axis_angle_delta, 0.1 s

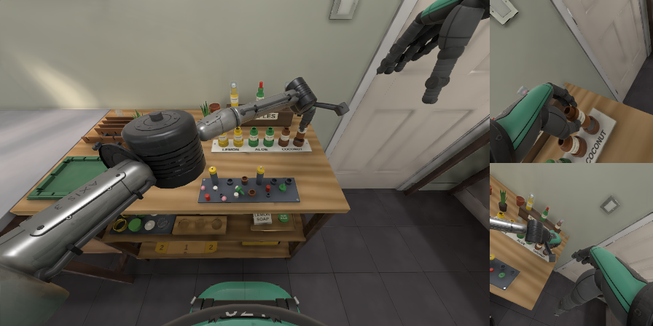R 425 -275 348, 0 -1 -100, 100 0 0, 96, tips 15 -12 123, 21 106 124, 4 106 125, -13 107 122, -28 104 102. L 640 -221 102, 17 -10 -98, -85 48 -20, 26, tips 16 -26 124, 24 -66 125, 6 -67 125, -10 -43 56, -22 -41 51. Base. Head 0 42. Camera 132 -1 463, 66 0 -75, 0 -100 0

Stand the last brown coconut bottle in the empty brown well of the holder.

right position: 0.0 0.1 0.1
left position: 0.1 0.1 -0.5; rotation: -0.20 -0.33 0.92 0.6; gripper: 1.1; thumb: 0.1 -1.0 -0.2; index: -0.2 0.5 -0.1; middle: 0.0 0.4 -0.1; ring: 0.0 0.0 0.0; little: 0.1 0.1 0.1
base: 0.0 0.0 0.0
